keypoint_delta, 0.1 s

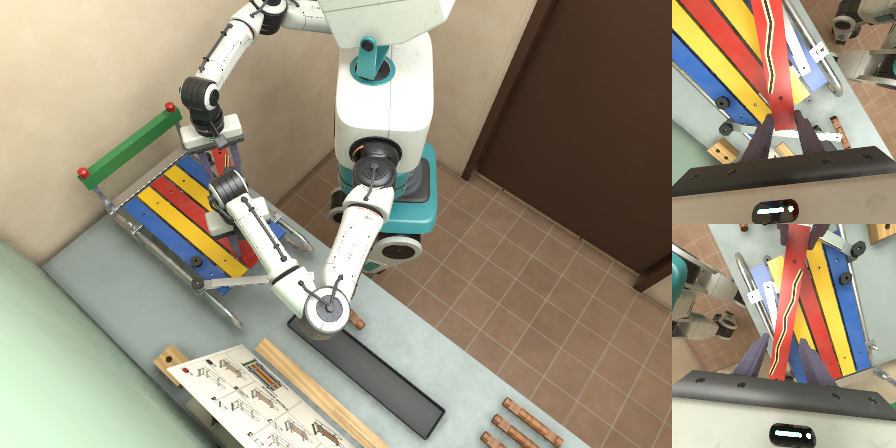R -259 1012 682, 3 100 -8, -94 0 -34, 56. L -195 1062 506, 0 100 0, 94 0 34, 39. Base. Camera 1255, 1 88 47, 100 -2 0

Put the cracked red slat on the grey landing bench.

R500499500500500500500499500 L529498457481500494517500507 B500500500
